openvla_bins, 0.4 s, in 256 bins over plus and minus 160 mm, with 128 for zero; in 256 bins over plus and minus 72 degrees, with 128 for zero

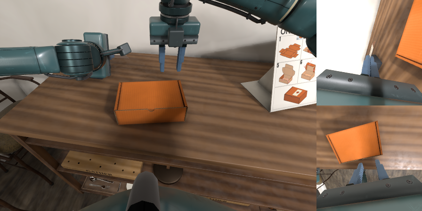R 34 -110 432, -1 69 73, 100 -4 6, 36. L -157 -168 507, 5 -35 94, -3 94 35, 0. Base. Head -4 45. Camera 444, 0 -71 -71

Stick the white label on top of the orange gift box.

105 90 160 135 129 129 83 201 175 109 130 124 124 0 128 128 128 128 128
